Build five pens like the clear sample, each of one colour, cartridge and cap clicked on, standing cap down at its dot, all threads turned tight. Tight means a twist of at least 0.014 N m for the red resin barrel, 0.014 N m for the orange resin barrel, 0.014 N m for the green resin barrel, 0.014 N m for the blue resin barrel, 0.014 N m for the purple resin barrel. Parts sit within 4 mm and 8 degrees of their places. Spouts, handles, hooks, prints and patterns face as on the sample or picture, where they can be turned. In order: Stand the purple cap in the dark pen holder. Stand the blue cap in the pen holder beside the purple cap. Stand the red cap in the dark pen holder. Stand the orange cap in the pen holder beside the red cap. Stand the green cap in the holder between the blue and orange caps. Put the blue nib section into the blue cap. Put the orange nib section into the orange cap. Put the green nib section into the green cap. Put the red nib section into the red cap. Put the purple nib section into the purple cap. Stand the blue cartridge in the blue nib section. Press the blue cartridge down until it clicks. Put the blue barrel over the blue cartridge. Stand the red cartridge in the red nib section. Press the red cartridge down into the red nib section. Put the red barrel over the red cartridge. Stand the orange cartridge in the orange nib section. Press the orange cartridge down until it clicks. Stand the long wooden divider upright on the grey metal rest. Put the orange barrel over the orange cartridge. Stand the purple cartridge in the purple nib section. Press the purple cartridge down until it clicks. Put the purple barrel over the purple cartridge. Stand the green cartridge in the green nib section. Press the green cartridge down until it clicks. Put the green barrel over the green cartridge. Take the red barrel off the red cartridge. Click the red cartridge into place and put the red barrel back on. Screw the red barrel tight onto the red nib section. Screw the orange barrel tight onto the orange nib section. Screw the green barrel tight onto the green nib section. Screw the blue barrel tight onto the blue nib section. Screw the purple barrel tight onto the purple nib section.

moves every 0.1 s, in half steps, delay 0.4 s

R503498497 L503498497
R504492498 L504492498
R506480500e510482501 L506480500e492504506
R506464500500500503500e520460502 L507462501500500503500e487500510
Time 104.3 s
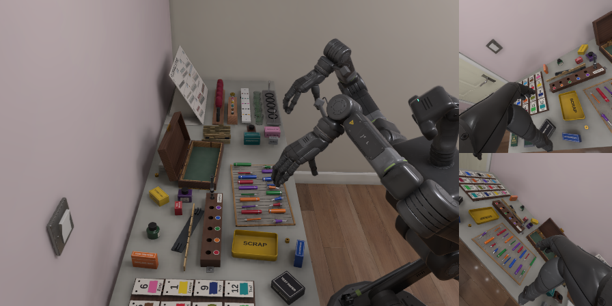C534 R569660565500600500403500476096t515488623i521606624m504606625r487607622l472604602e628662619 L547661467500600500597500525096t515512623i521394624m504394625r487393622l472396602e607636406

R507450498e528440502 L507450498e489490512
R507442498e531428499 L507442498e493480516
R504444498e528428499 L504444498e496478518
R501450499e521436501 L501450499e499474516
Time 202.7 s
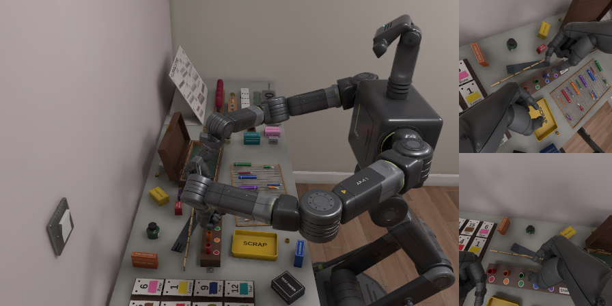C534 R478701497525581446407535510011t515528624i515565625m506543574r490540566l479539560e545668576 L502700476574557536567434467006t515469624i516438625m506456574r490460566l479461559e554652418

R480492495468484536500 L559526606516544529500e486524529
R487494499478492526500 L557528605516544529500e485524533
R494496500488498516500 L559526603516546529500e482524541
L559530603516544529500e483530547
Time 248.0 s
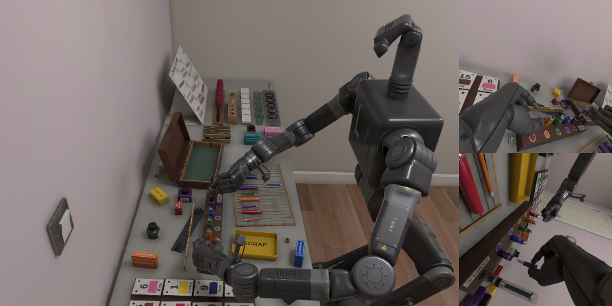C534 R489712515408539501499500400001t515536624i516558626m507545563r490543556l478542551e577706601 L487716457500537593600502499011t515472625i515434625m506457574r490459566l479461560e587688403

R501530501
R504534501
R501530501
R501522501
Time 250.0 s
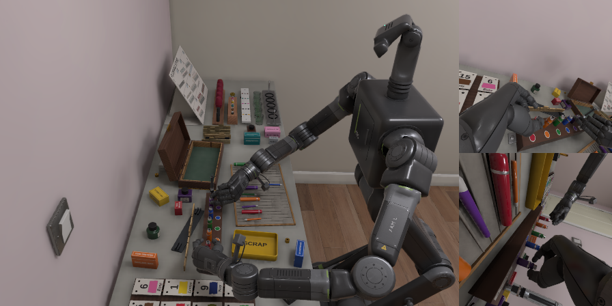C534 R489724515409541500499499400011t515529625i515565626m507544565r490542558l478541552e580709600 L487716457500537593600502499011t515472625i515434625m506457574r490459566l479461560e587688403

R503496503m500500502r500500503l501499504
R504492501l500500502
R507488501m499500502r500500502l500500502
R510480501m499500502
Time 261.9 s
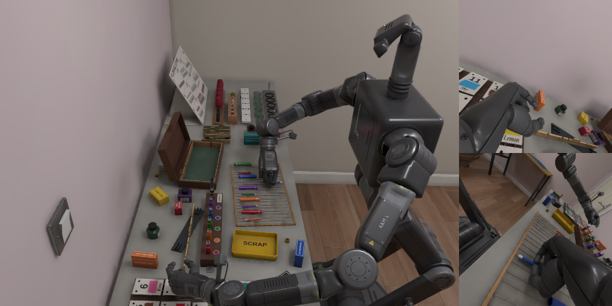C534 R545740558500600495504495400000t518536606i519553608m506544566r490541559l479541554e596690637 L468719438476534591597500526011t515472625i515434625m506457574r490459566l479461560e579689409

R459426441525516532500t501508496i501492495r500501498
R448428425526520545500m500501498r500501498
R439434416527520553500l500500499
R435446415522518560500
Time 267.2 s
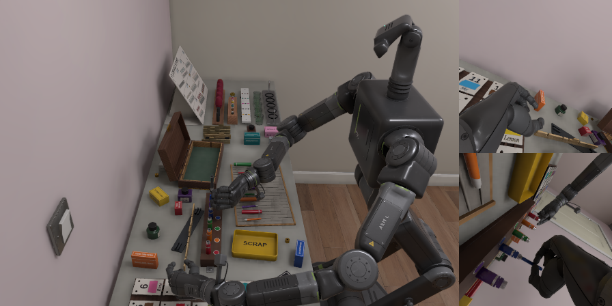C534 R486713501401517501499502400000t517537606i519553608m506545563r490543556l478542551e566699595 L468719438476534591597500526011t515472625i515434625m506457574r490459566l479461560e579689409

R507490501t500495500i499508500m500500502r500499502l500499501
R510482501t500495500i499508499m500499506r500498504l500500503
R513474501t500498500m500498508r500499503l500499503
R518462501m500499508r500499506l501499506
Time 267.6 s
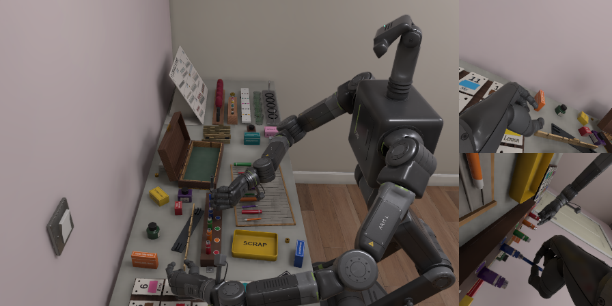C534 R486713501401517502499502400000t517535606i519555608m506545563r490543556l478542551e566699595 L468719438476534591597500526011t515472625i515434625m506457574r490459566l479461560e579689409

R523454502i500501500r500499505l501498505
R517466502
R510484501m500500502r500500502l501499502
Rr500500502
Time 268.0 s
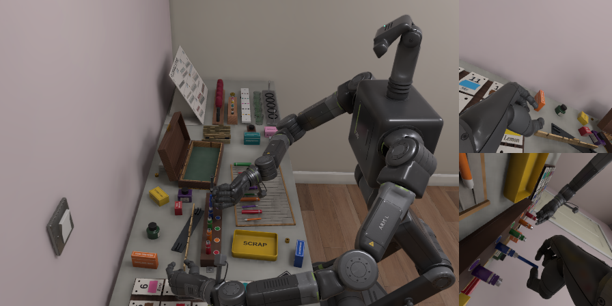C534 R488709501401517502499502400007t517531607i518563607m506543571r490541560l478540555e565698596 L468719438476534591597500526011t515472625i515434625m506457574r490459566l479461560e579689409

hold
Rl500500501
hold
hold
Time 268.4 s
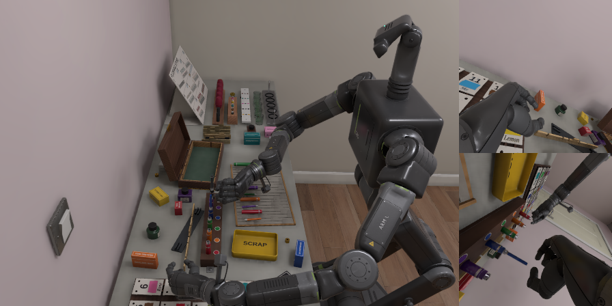C534 R490705501401517502499502400007t517531607i518563607m506544574r490540565l479539559e564696597 L468719438476534591597500526011t515472625i515434625m506457574r490459566l479461560e579689409

R501496501
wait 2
R503486503498502493500
R503474503495504485500
R503468506491508469500
R503474506488512455500
R506478506488514444500
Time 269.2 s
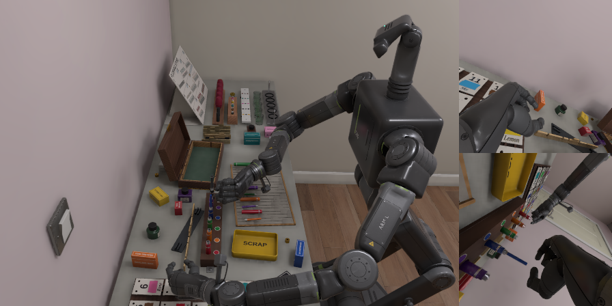C534 R490705501402517502499502400007t517531607i518563607m506544574r490540566l479539560e564696597 L468719438476534591597500526011t515472625i515434625m506457574r490459566l479461560e579689409

R506482506486516439500
R504484507485516438500
R503490508485516438500
R502494510485516438500e477462484
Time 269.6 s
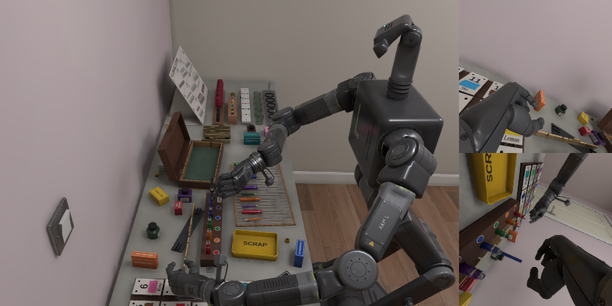C534 R490700502408540506492497400007t517531607i518563607m506544574r490540566l479539560e558688597 L468719438476534591597500526011t515472625i515434625m506457574r490459566l479461560e579689409

R500498508485518438500
R500500508485518438500
R500506508485516438500
R500510508485516441500
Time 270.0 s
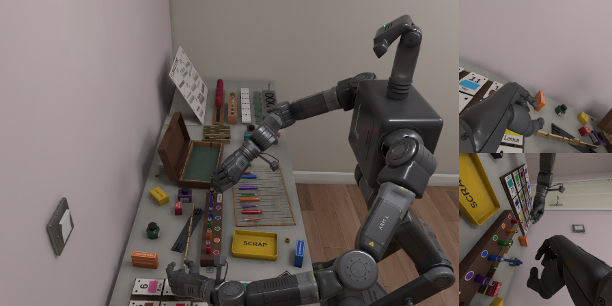C534 R492700503433574509479493402007t517531607i518563607m506544574r490540566l479539560e553680594 L468719438476534591597500526011t515472625i515434625m506457574r490459566l479461560e579689409

R500514508486514445500
R502520507489512456500
R500524506491508469500
R502518504495504485500
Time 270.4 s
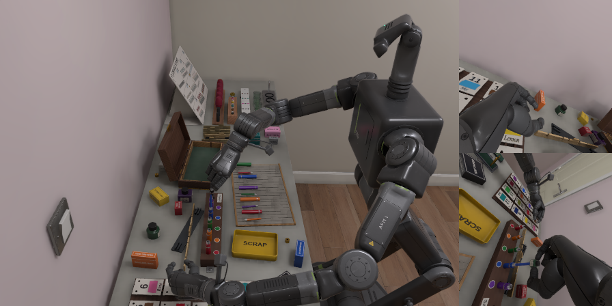C534 R493701504471596506465495406007t517531607i518563607m506544574r490540566l479539560e550677589 L468719438476534591597500526011t515472625i515434625m506457574r490459566l479461560e579689409

hold
hold
hold
R500514503
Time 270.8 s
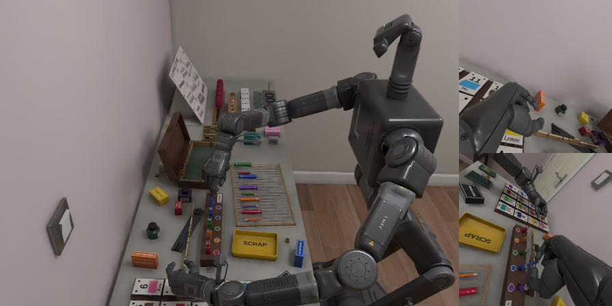C534 R494706505499600500458499409007t517531607i518563607m506544574r490540566l479539560e550677586 L468719438476534591597500526011t515472625i515434625m506457574r490459566l479461560e579689409

R499528504
R499534504
R499522504
R500514503
R500512503
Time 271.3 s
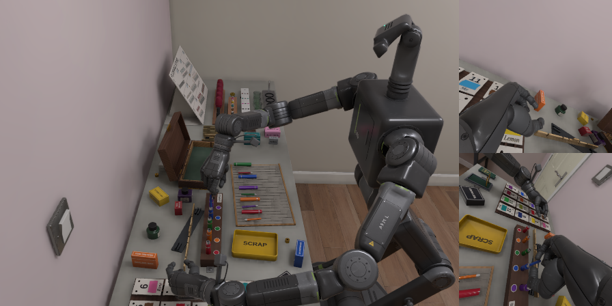C534 R493708505499600500458500409007t517531607i518563607m506544574r490540566l479539560e550679586 L468719438476534591597500526011t515472625i515434625m506457574r490459566l479461560e579689409

R501512501
R501514501
R503518503
R503524506
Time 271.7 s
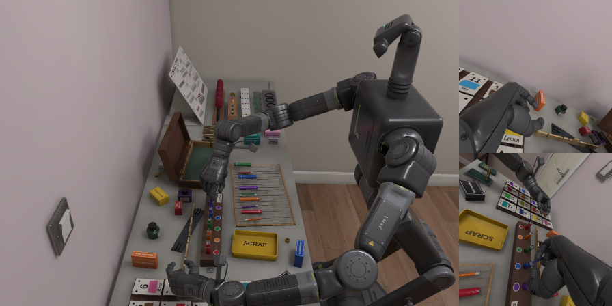C534 R493713505499600500458500409007t517531607i518563607m506544574r490540566l479539560e551680586 L468719438476534591597500526011t515472625i515434625m506457574r490459566l479461560e579689409

R503530506
R502534507
R503534508
Rm499500503
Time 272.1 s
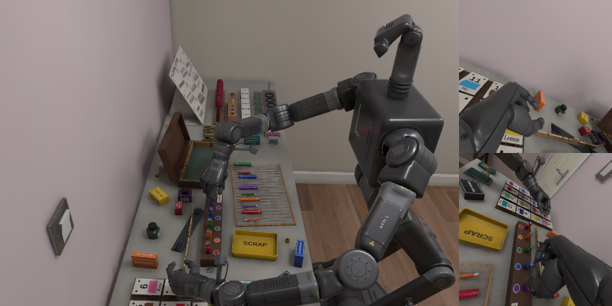C534 R493714505498600499458498409007t517531607i518563607m506544573r490540566l479539560e551681586 L468719438476534591597500526011t515472625i515434625m506457574r490459566l479461560e579689410

hold
hold
R503514508m500500504
R506496508
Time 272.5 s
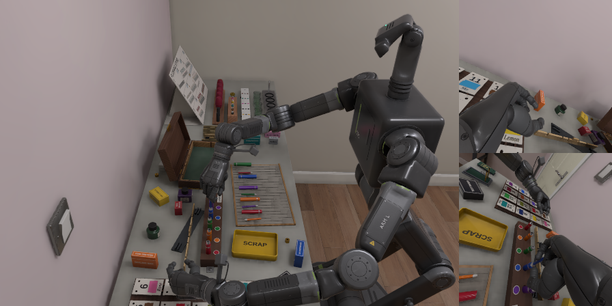C534 R492714504496600497458496409007t517531607i518563607m507544572r490540566l479539560e552682586 L468719438476534591597500526011t515472625i515434625m506457574r490459566l479461560e579689410

R504468507
R504442504m500500502
R504446501m500500499
hold
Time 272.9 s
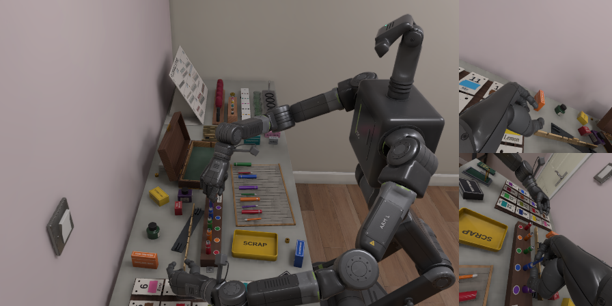C534 R493714505497600498458497409007t517531607i518563607m506543574r490540566l479539560e552681586 L468719438476534591597500526011t515472625i515434625m506457574r490459566l479461560e579689410

R504494501
Rm500500499
R501498501
hold
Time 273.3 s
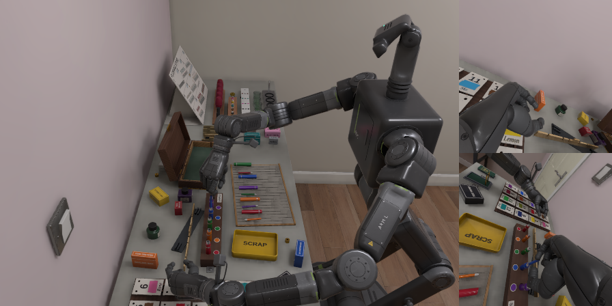C534 R493707505499600500458499409007t517531607i518563608m506543576r490540566l479539560e550678586 L468719438476534591597500526011t515472625i515434625m506457574r490459566l479461560e579689409

hold
hold
hold
hold
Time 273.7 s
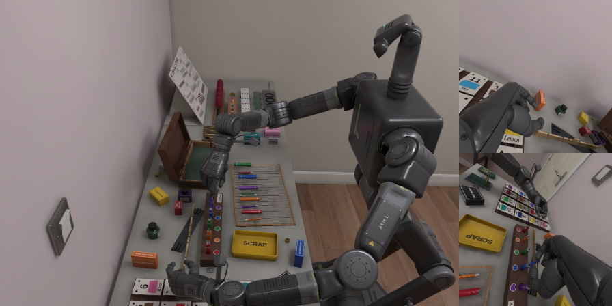C534 R493706505499600500458500409007t517531607i518563608m506543575r490540566l479539560e550678586 L468719438476534591597500526011t515472625i515434625m506457574r490459566l479461560e579689409

hold
hold
hold
hold
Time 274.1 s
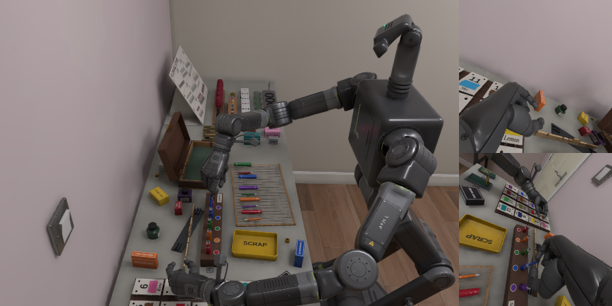C534 R493706505499600500458500409007t517531607i518563608m506543574r490540566l479539560e550678586 L468719438476534591597500526011t515472625i515434625m506457574r490459566l479461560e579689409

R503494503
R503478503
R501462501
R501466501
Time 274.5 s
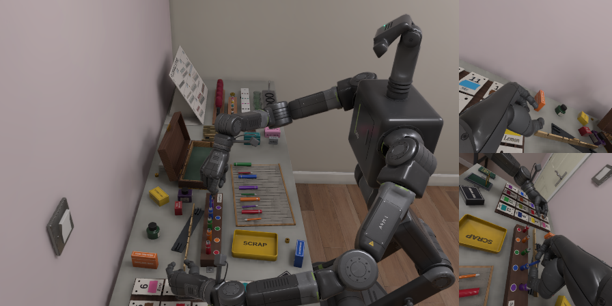C534 R493706505499600500458500409007t517531607i518563608m506543574r490540566l479539560e550678586 L468719438476534591597500526011t515472625i515434625m506457574r490459566l479461560e579689409

hold
hold
hold
hold
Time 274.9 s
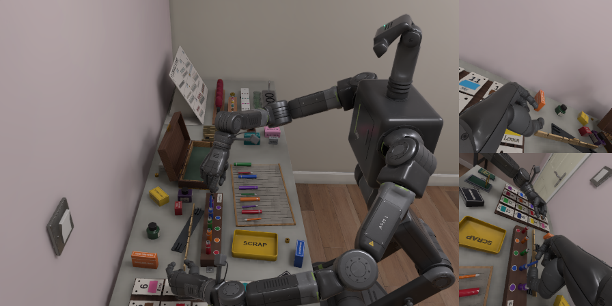C534 R493702505499600500458500409007t517531607i518563608m506543574r490540566l479539560e549675586 L468719438476534591597500526011t515472625i515434625m506457574r490459566l479461560e579689409

hold
R503500503
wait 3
Ri500500501
Rt501497504i499504506
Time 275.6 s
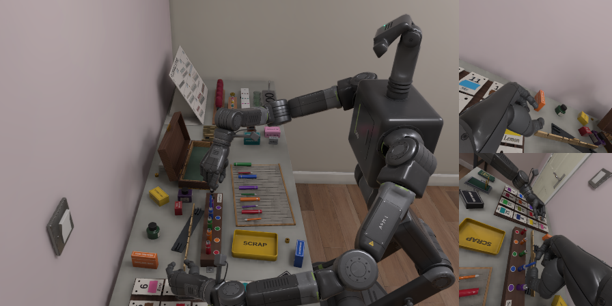C534 R493701505499600500458500409007t517531607i518563608m506543574r490540566l479539560e549675586 L468719438476534591597500526011t515472625i515434625m506457574r490459566l479461560e579689409

Rt501486514i497517515
Rt500472518i497533516
Rt498463512i498536509
Rt498469503
Rt498482498i501511498
hold
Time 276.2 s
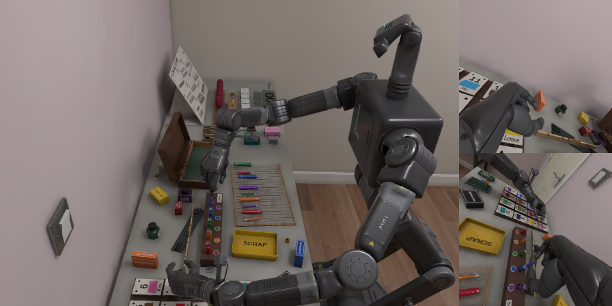C534 R493702505499600500458500409029t518518620i515580623m506543574r490540566l479539560e549675586 L468719438476534591597500526011t515472625i515434625m506457574r490459566l479461560e579689409

Rt499498500
hold
hold
R504492510t500510502i500489502 L504480504
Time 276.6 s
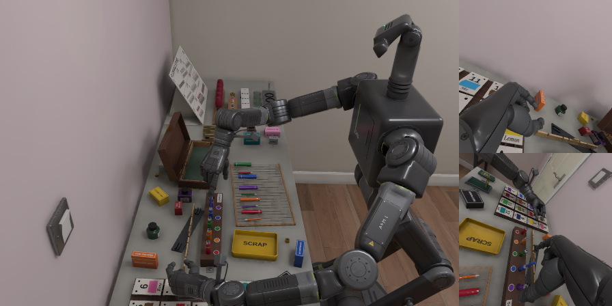C534 R493702505499600500458500409071t516488623i515605624m506543574r490540566l479539560e549675586 L468719438476534591597500526011t515472625i515434625m506457574r490459566l479461560e579689409

R509488520499496499500t500515501i500484502 L505464515
R516492538499492499500t500515501i500483502 L501458548
R524502553500488497500t500511500i500487500 L497468584
R528512572500486497500t500511500i500488500e518510559 L495480586
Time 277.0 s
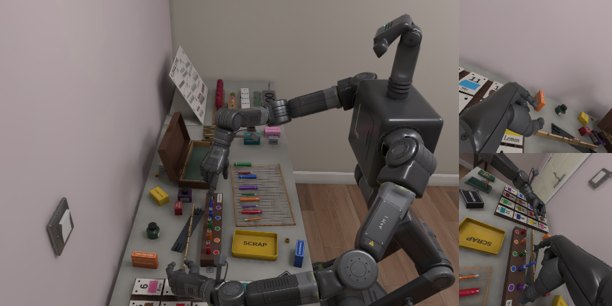C534 R493701506499600500458500409069t515489623i516604624m506543574r490540566l479539560e549675586 L468719438476534591597500526011t515472625i515434625m506457574r490459566l479461560e579689409

R531516580500484497500t500513500i500489500 L496488565
R534524583500482497500t500512500i500488500 L498494534
R533526579498482496500t500510500i500488500
R533528579498482496500t500509500i500488500
